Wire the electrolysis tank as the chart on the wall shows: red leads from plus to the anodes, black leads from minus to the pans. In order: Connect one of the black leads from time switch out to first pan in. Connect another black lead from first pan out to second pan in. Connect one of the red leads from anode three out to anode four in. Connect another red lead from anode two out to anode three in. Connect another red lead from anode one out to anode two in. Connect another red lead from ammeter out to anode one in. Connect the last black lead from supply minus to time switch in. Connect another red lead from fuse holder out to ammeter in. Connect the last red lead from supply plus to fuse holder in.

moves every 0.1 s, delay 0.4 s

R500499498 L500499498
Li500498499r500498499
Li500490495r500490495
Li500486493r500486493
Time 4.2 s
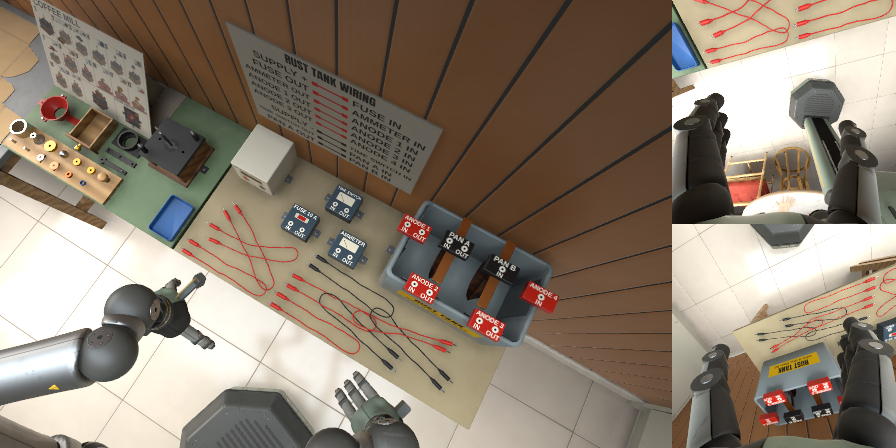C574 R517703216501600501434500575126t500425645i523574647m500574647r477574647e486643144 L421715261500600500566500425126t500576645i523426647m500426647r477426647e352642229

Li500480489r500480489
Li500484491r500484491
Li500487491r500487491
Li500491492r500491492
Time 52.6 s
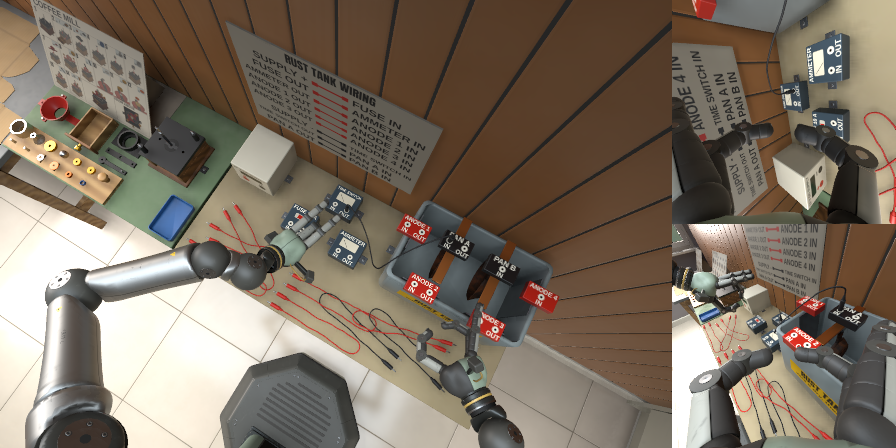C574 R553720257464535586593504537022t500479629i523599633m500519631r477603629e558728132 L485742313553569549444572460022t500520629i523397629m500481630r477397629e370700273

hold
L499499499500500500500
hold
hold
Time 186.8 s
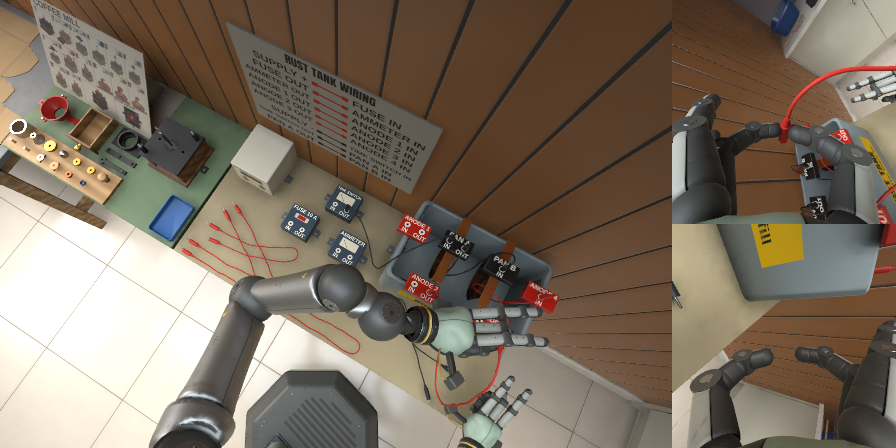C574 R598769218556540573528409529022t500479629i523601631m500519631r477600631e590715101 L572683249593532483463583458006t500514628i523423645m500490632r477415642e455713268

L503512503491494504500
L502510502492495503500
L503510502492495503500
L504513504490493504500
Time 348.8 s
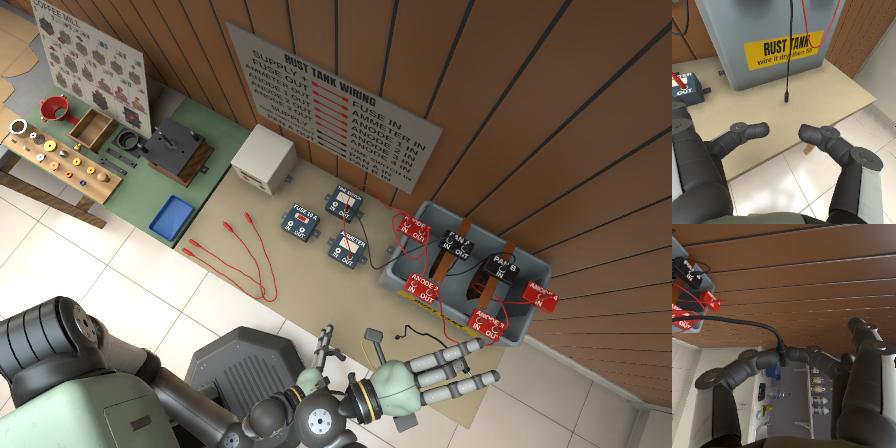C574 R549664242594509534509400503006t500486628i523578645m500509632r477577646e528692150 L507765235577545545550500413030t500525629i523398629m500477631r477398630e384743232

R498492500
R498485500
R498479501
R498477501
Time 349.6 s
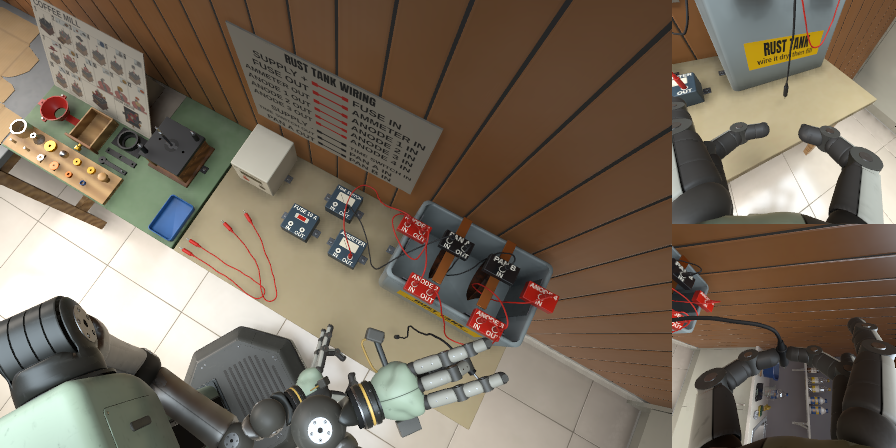C574 R549655242594509534509400503006t500486628i523578645m500509632r477577646e527694155 L507765235577545545550500413030t500525629i523398629m500477631r477398630e384743232

hold
hold
hold
hold
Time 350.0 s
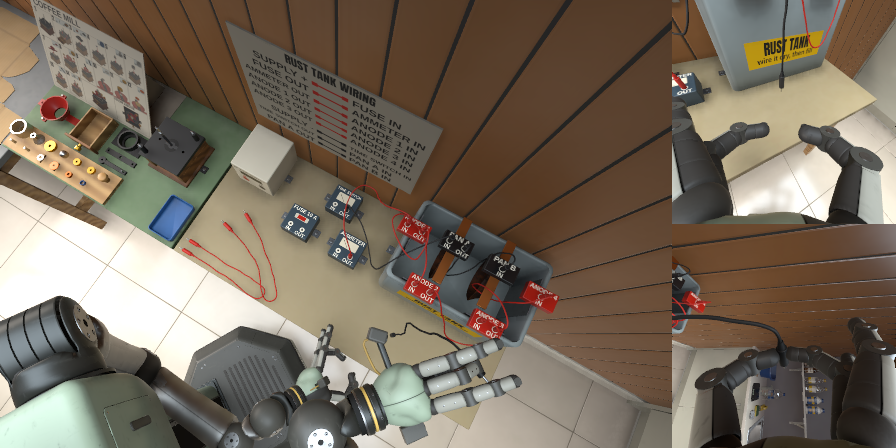C574 R549647242594509534509400503006t500486628i523578645m500509632r477577646e526694160 L507765235577545545550500413030t500525629i523398629m500477631r477398630e384743232

hold
hold
hold
hold
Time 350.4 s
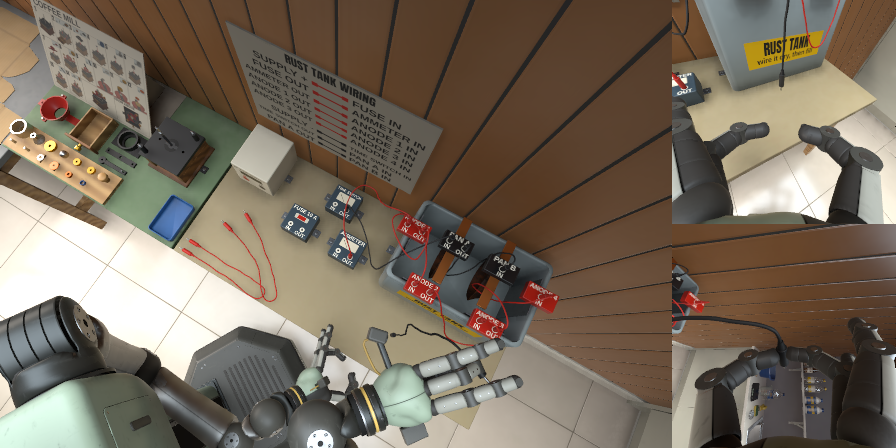C574 R549647242594509534508400503006t500486628i523578645m500509632r477577646e526694160 L507765235577545545550500413030t500525629i523398629m500477631r477398630e384743232

hold
L515506510
L531514521500500501500
L538517526e531502514
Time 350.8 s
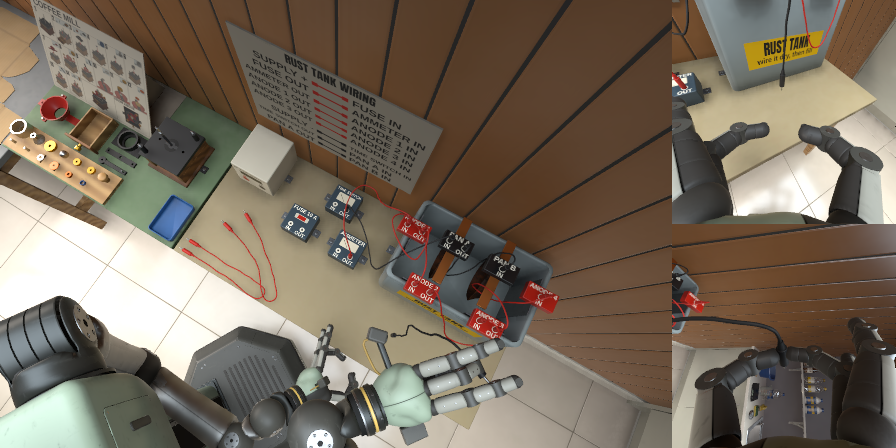C574 R549647242594509534508400503006t500486628i523578645m500509632r477577646e526694160 L507765235577545545550500413030t500525629i523398629m500477631r477398630e384743232

R500499501 L537517526e531501515
L537516526500500501500e531499514
L534515523e529498511
L520508514
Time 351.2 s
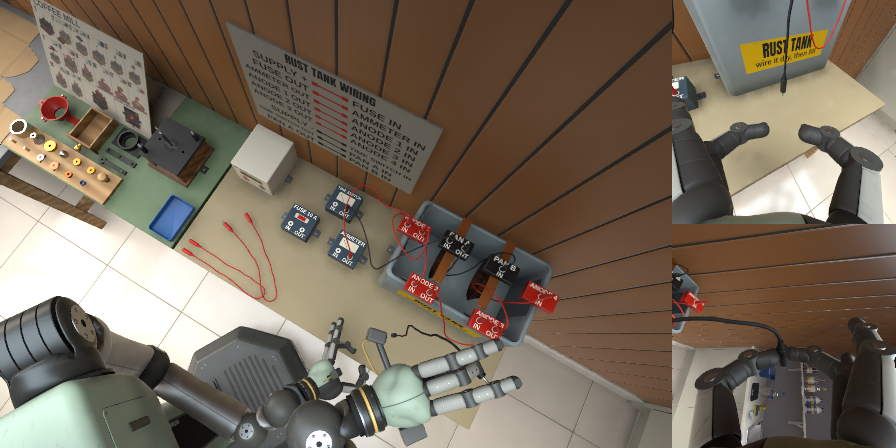C574 R549647242594509534508400503006t500486628i523578645m500509632r477577646e526694160 L517770242577546545550501413030t500525629i523398629m500477631r477398630e393744235

L505502505
hold
L498499500
hold
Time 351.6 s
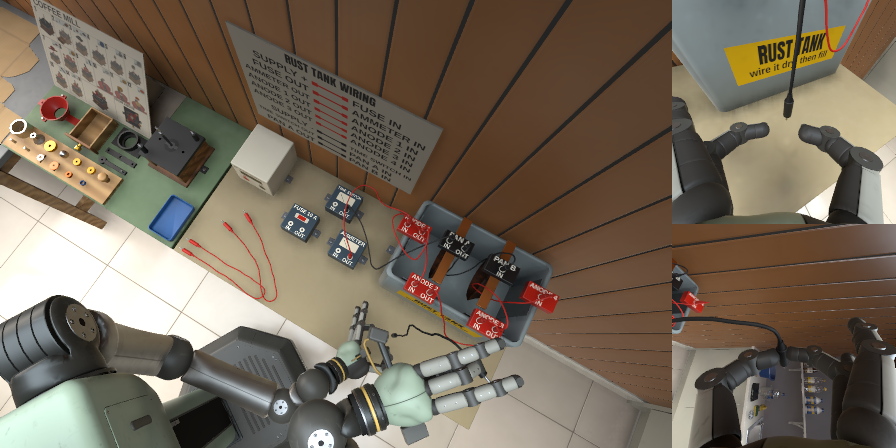C574 R549647242594509534508400503006t500486628i523578645m500509632r477577646e526694160 L531776252576547545550501414030t500525629i523398629m500477631r477398630e404743240

hold
L513498505499500501500t500496500m500503500e515497506
L525497508498500501500t500496499m500503499e527495514
L520497507t500493497i500503503m500509496r500501501e522496512
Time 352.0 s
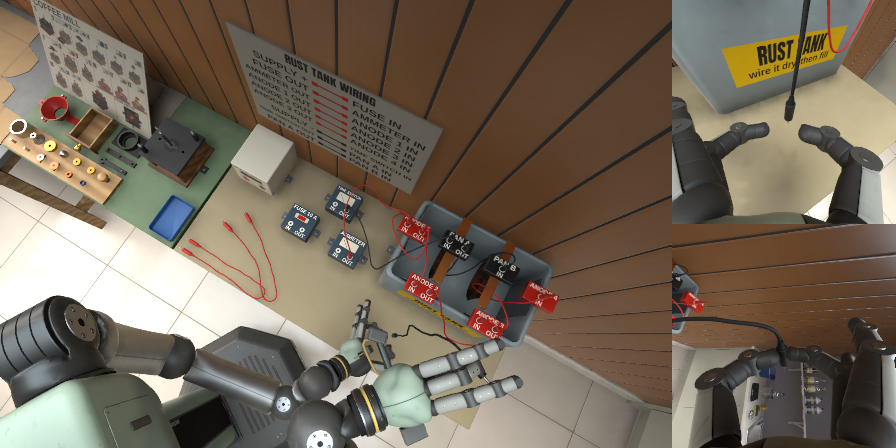C574 R548647242594509534508400503006t500486628i523578645m500509632r477577646e526694160 L531776252576547545550501413030t500525629i523398629m500477631r477398630e404743240

Lt500497500i500500499m500502500r500499499e507499505
Rt500506496m500490494 Lt500497501i500500499m500504501
Lm500502502
Lt500497501i500498499m500504501
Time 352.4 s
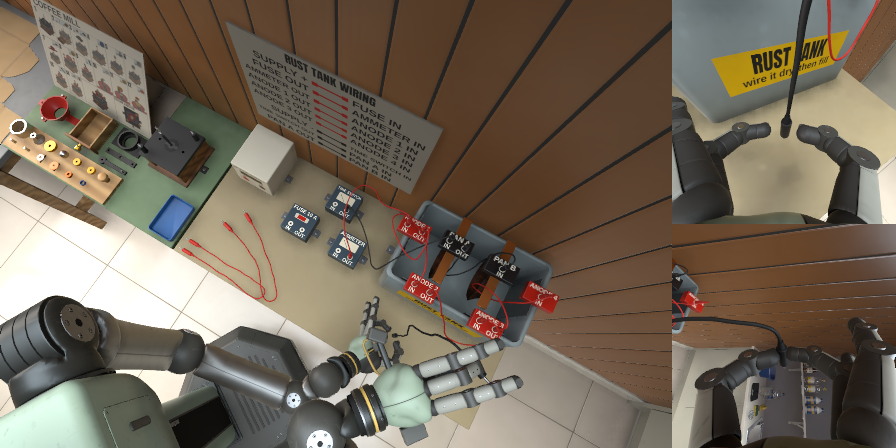C574 R549647242594509534508400503006t500486628i523578645m500509632r477577646e526694160 L539776254576548544550500413023t500521628i523398630m500480630r477398630e411742244

Lt500496500m500505500
Lt500496499m500505500
Lt500496499m500505500
Lt500496500m500505500
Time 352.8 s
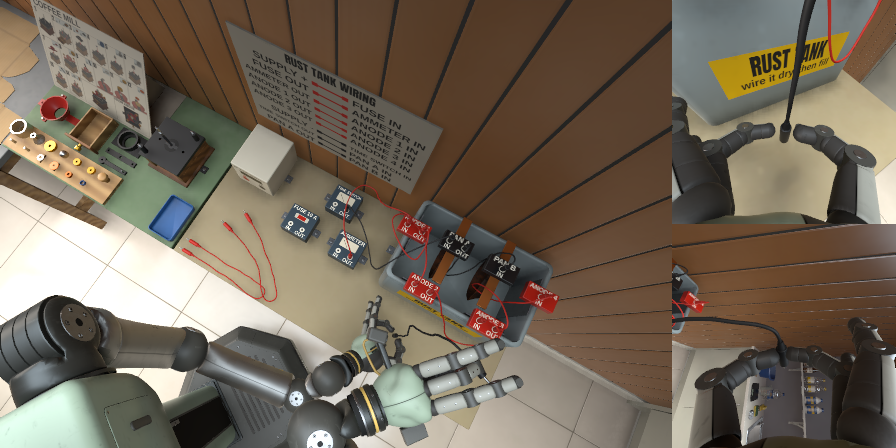C574 R548647242594509534508400503005t500486628i523578645m500509632r477577646e526694160 L538775254576548544550500413017t500519629i523398629m500484630r477399631e411742244

Lt500500499m500502499
Lt500496496i500502502m500509494r500501500
Lt500491494i500505504m500516489r500504503
Lt500489493i500508507m500518488r500507505
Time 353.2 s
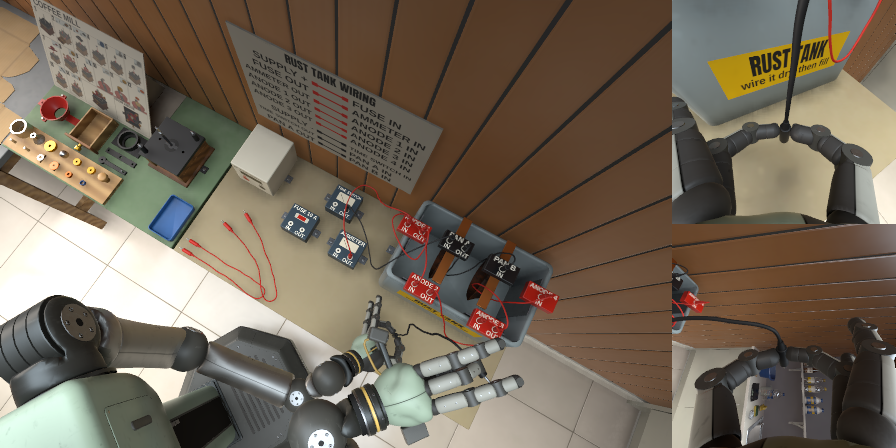C574 R549647242594509534508400503005t500486628i523578645m500509632r477577646e526694160 L538775254576548544550500413009t500515629i523398629m500489631r477399631e411742244

Lm500516490r500506505
Lt500488494i500506505m500517490r500504503
Li500507505
Lm500518489r500501501
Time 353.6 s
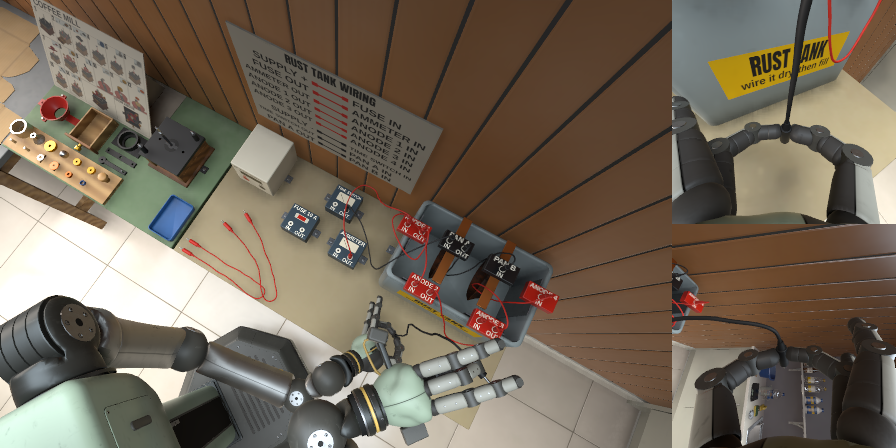C574 R549647242594509534508400503005t500486628i523578645m500509632r477577646e526694160 L538775254576548544550500413006t500514628i523402633m500491629r477406636e411742244

hold
hold
L497498499502502502500
L494497497505505504500
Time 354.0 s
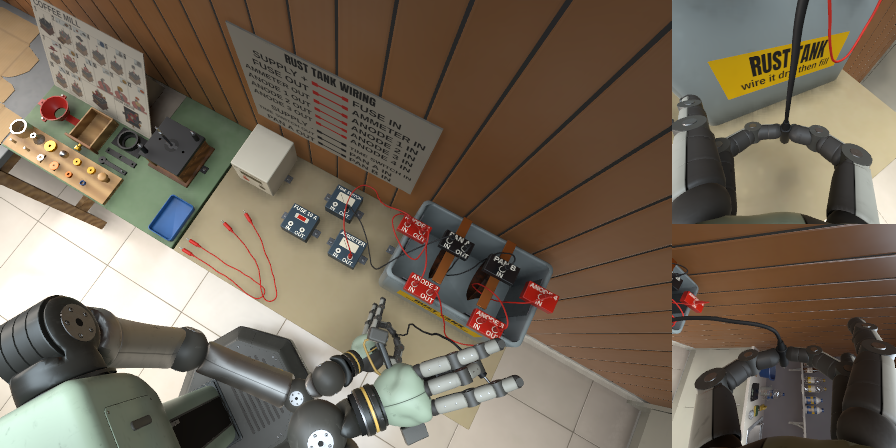C574 R549647242594509534508400503005t500486628i523578645m500509632r477577646e526694160 L538775254576548544550500413006t500514628i523411640m500490630r477410639e411742244

L490495496508508507500
L488495494510511509500
L488494494511512510500
L488494494510512509500
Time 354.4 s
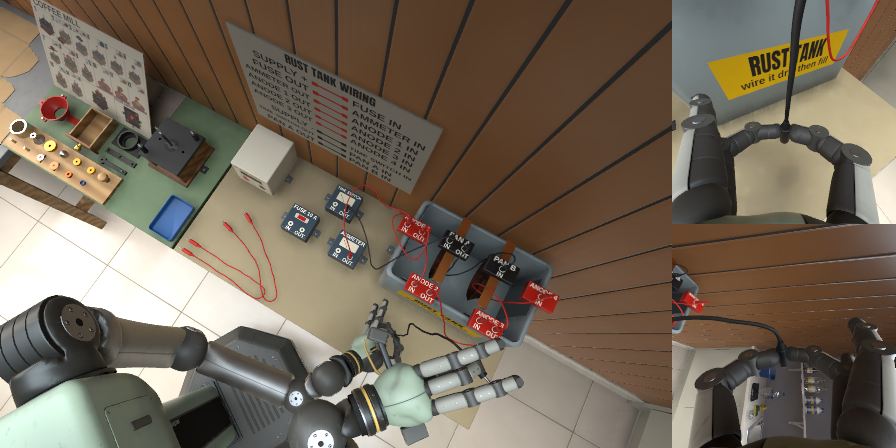C574 R549647242594509534508400503005t500486628i523578645m500509632r477577646e526694160 L538775254576549543547504412006t500514628i523414642m500491630r477411640e410742245

L488494494510512509500
L488494494511512509500e498500516
L488494495511512509500e500499517
L488494494510512509500
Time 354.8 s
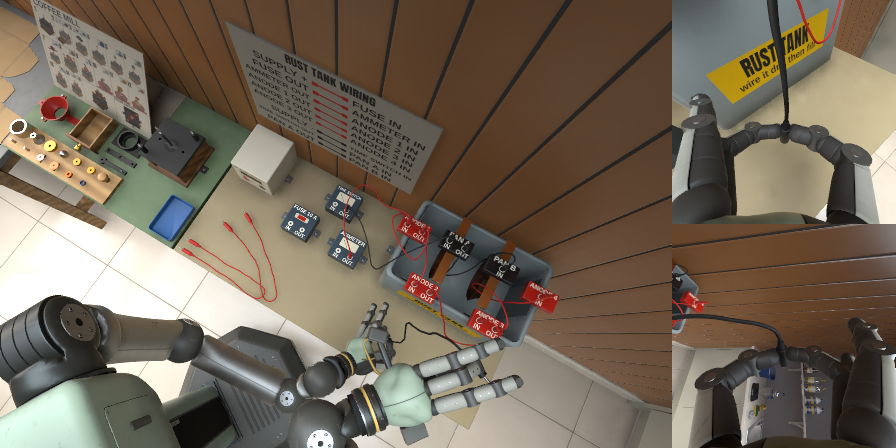C574 R549647242594509534508400503005t500486628i523578645m500509632r477577646e526694160 L533773251575554538530524407006t500514628i523414642m500491630r477412640e407743250

L487494494510513508500
L487494494511514508500
L488494494511513508500
R498499500 L488494494510513508500
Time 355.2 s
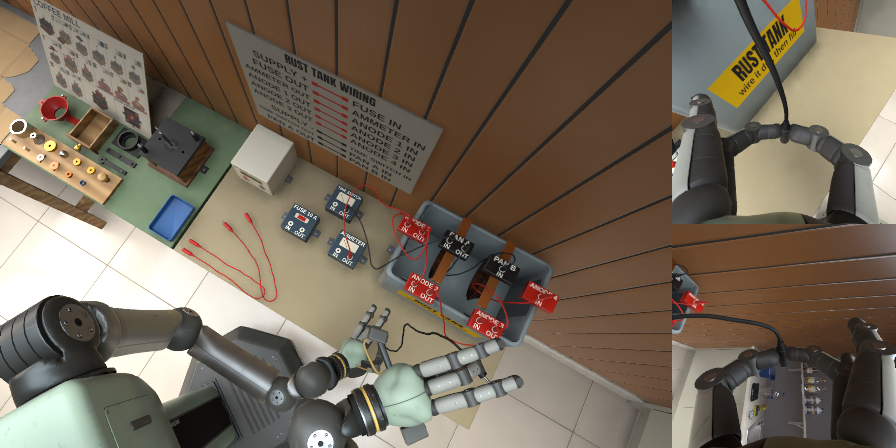C574 R549647242594509534508400503005t500486628i523578645m500509632r477577646e526694160 L528771248574558533508541409006t500514628i523414642m500491630r477412640e406743256

L488495494510513507500
L488495495510513507500
L488494494510514507500e503496517
L488494494509514507500e503495518
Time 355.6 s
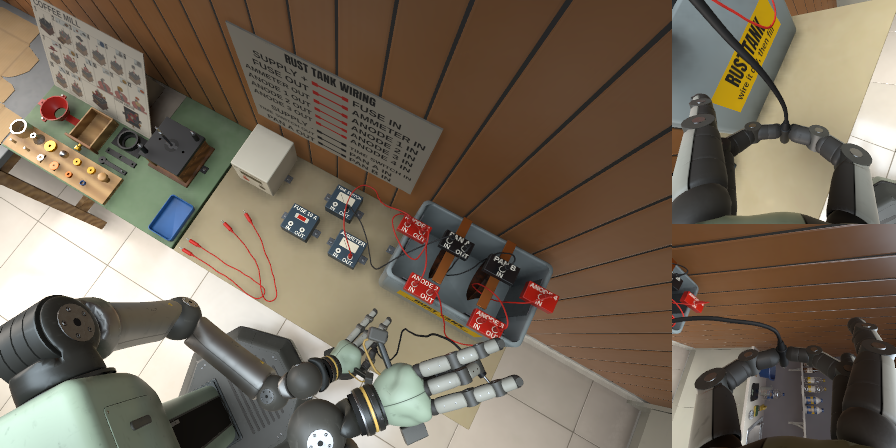C574 R549647242594509534508400503005t500486628i523578645m500509632r477577646e526694160 L523769245573563528485554417006t500514628i523414642m500491630r477412640e406742263

L488494494509514507500
L488494493510514506500
L488494493510514506500
L488494494509515506500
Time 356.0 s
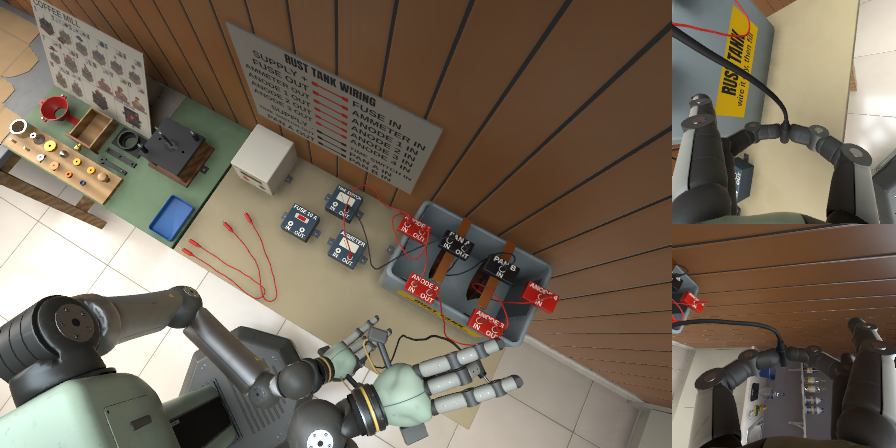C574 R549647242594509534508400503005t500486628i523578645m500509632r477577646e526694160 L518767243571566523463563431006t500514628i523414642m500491630r477412640e406741270

L488494494509516506500
L487495494509515505500
L487494493509515505500
L488493493509515505500
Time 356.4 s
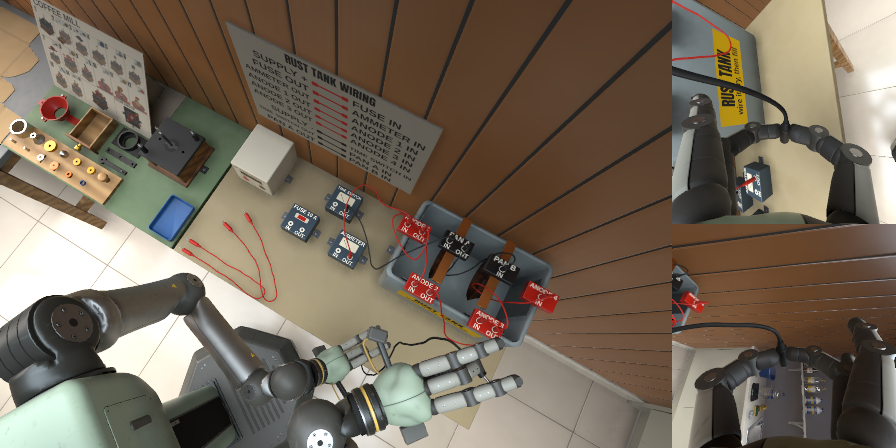C574 R549647242594509534508400503005t500486628i523578645m500509632r477577646e526694160 L514765240569570517444567451006t500514628i523414642m500491630r477412640e407738277

L488494494509515505500
L488494493509516504500
L488494493509516504500
L488494493508515504500
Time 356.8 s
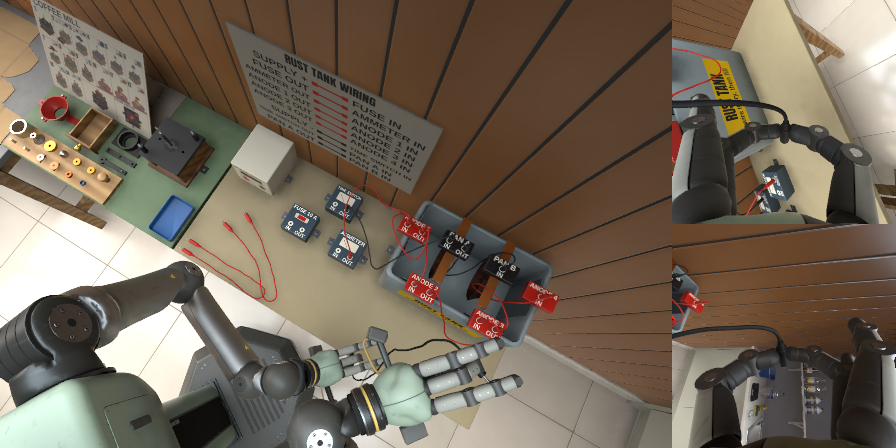C574 R548647242594509534508400503005t500486628i523578645m500509632r477577646e526694160 L509763237567574511430567475006t500514628i523414642m500491630r477412640e407736283

L490495494506512503500t500488493m500519488r500500499
L492496496504509502500
L495498497502505501500
L498499498
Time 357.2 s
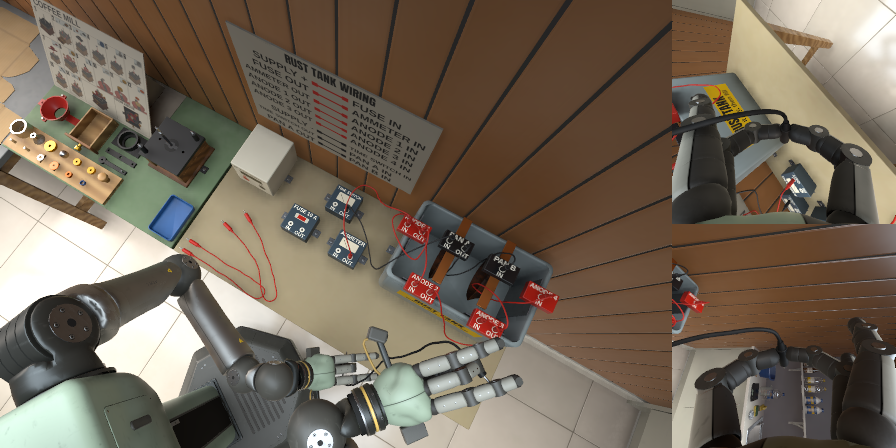C574 R548647242594509534508400503005t500486628i523578645m500509632r477577646e526694160 L504760234564577506423564501006t500514628i523414642m500491630r477412640e404736285

hold
hold
hold
hold
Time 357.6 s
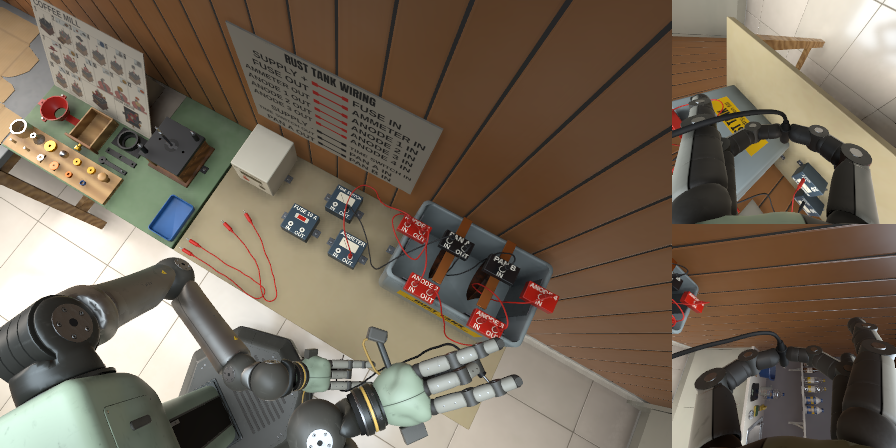C574 R548647242594509534508400503005t500486628i523578645m500509632r477577646e526694160 L503760233563578504422562510005t500514628i523413642m500490630r477416643e401737284

hold
L499499498
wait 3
B500501502
B499505510
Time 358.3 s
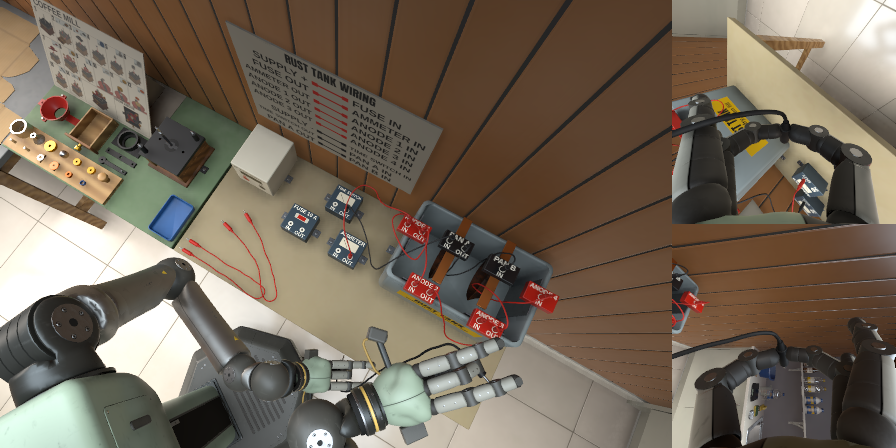C574 R548647242594509534508400503005t500486628i523578645m500509632r477577646e526694160 L503760233563578504422562510005t500514628i523413642m500490630r477416643e402737284

L498499500 B498511522
B497516534
L496499503500500499500 B496521544
B495526554
B495530562
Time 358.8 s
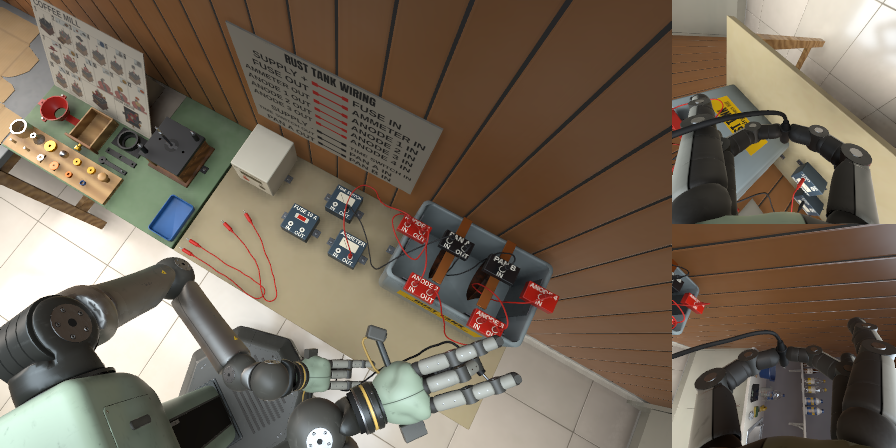C574 R547647245593509536509400503005t500486628i523578645m500509632r477577646e525694165 L501760235563578505422562509005t500514628i523413642m500490630r477416643e397737286

B494533568
B493535573
B492536576
B491538579
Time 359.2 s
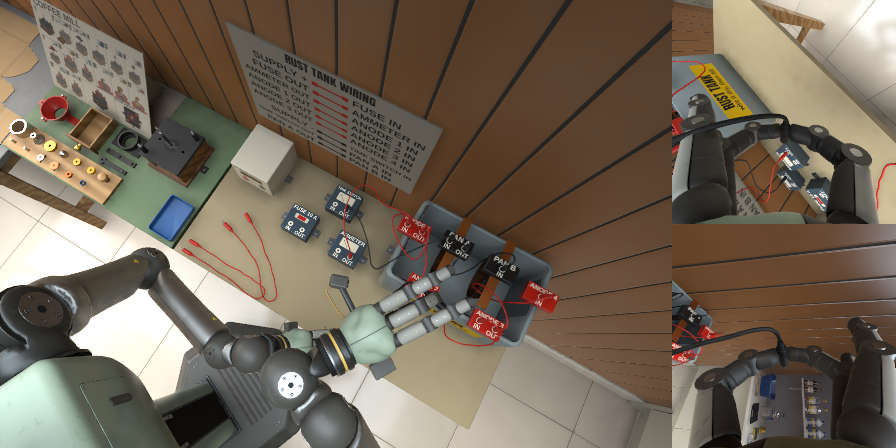C574 R531647273587509549508400504005t500486628i523578645m500509632r477577646e520694193 L487760257562578514422562497005t500514628i523413641m500490630r477416643e375736292

B491538579
B492537576
B493535573
B494532567
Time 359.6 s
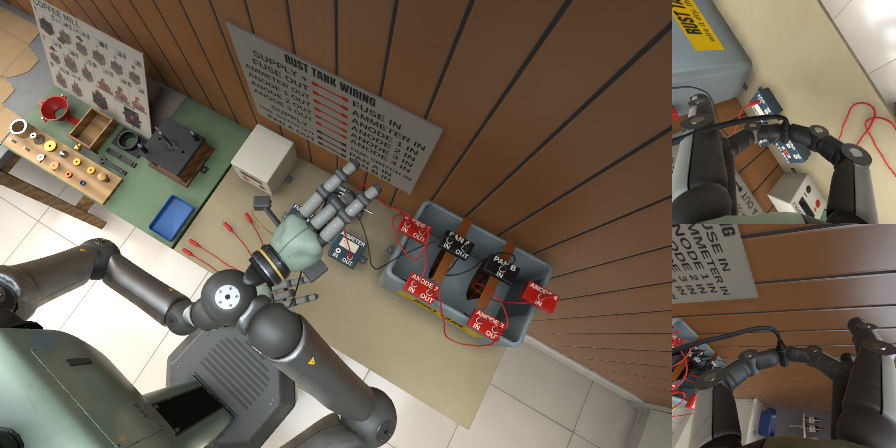C574 R498647310574509567507400506005t500486628i523578645m500509632r477577646e505694231 L459760285557578527424562480005t500514628i523413641m500490630r477416643e341736295

B495528560
B495524550
B496520541
B497514530
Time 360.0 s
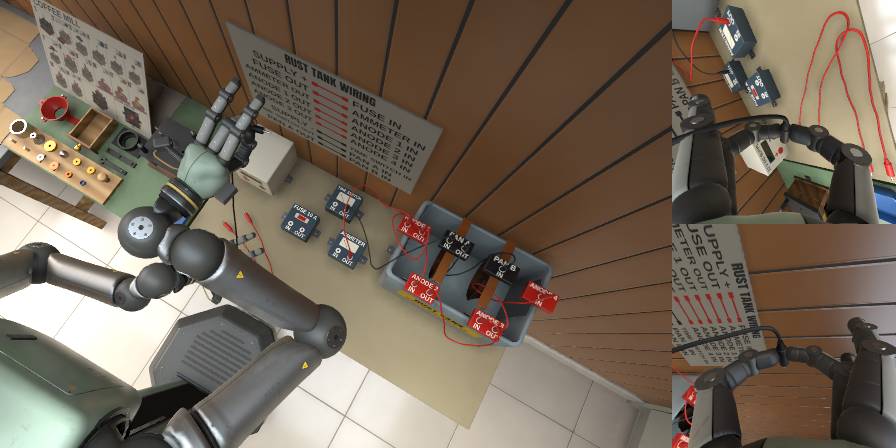C574 R456647340557509582505400508005t500486628i523578645m500509632r477577646e483694264 L424760306550577539431563464005t500514628i523413641m500490630r477416643e309736290

L502499498 B499509520
hold
hold
hold
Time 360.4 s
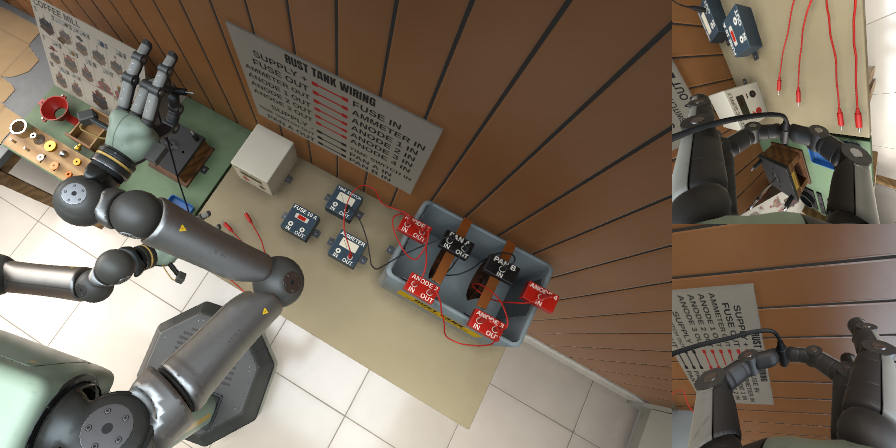C574 R427647354545509589504400508005t500486628i523578645m500509632r477577646e467694280 L400760315544577546437563454005t500514628i523413641m500490630r477416643e291736283

hold
hold
hold
hold
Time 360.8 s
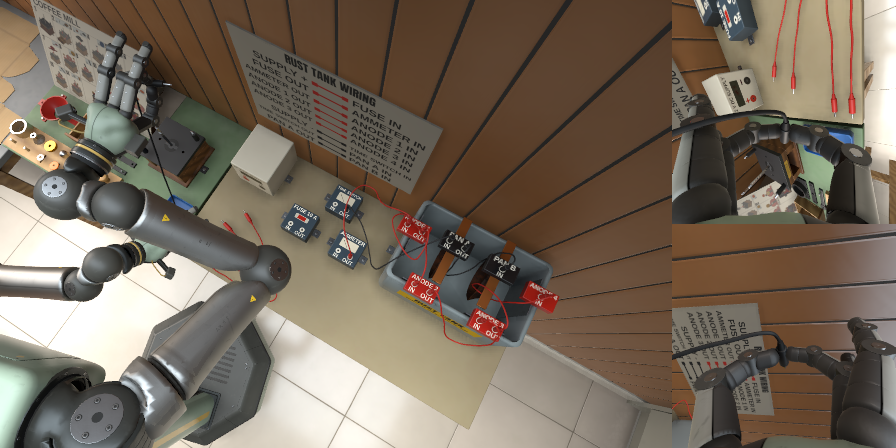C574 R423647356543509590504400508005t500486628i523578645m500509632r477577646e465694281 L397760317542577547438563453005t500514628i523413641m500490630r477416643e289736283

hold
hold
hold
R503503497498501497500
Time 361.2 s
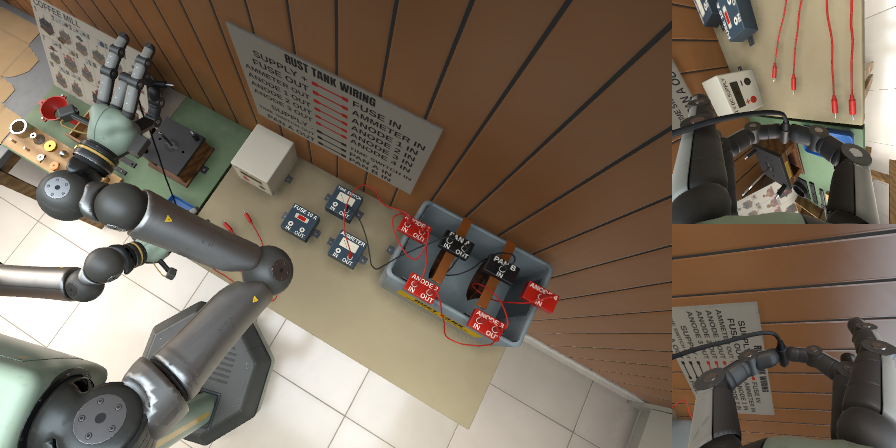C574 R423647355543509590504400508005t500486628i523578645m500509632r477577646e465694281 L397760317542577547438563453005t500514628i523413641m500490630r477416643e289736283

R508507495496501493500
R514512494493502488500
R518515492491502485500
R519516491490502485500
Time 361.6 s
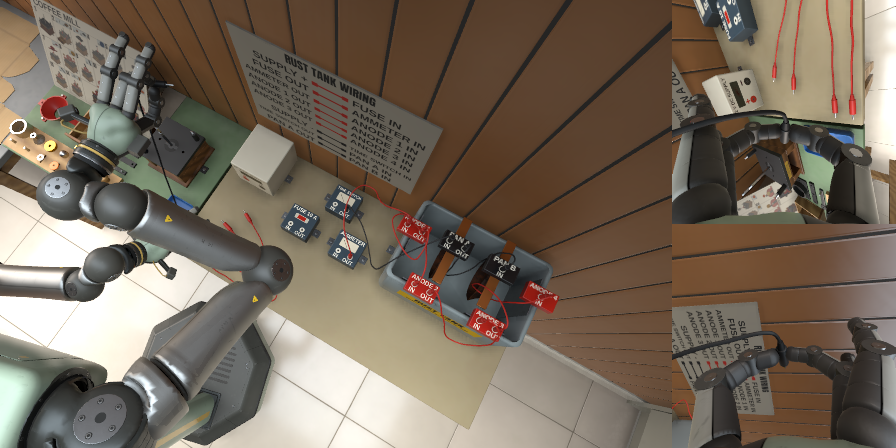C574 R424647355543509590503400508005t500486628i523578645m500509632r477577646e465694281 L397760317542577547438563453005t500514628i523413641m500490630r477416643e289736283

R519516491490503484500
R519517492490503484500
R518517492489502485500
R518516492489502486500
